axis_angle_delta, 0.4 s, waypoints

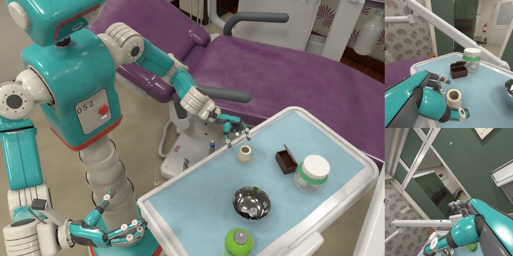R 415 -137 1169, 1 100 9, 100 -2 4, 63, tips 10 -8 81, 14 69 82, 3 70 83, -8 70 80, -19 69 68. L 371 244 957, 72 -28 -64, -38 -93 -2, 32, tips 10 -2 82, 10 -59 83, 4 -29 49, -6 -26 43, -14 -26 39. Camera 661 -236 1650, -45 47 -76, 72 70 0

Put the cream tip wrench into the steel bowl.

right position: 0.0 0.0 0.0; rotation: 0.32 -0.55 -0.77 0.1
left position: -3.6 2.8 -1.0; rotation: -0.36 -0.50 0.79 7.1; index: 0.0 0.0 0.0; middle: 0.0 0.0 0.0; ring: 0.0 0.0 -0.1; little: 0.0 0.0 0.0
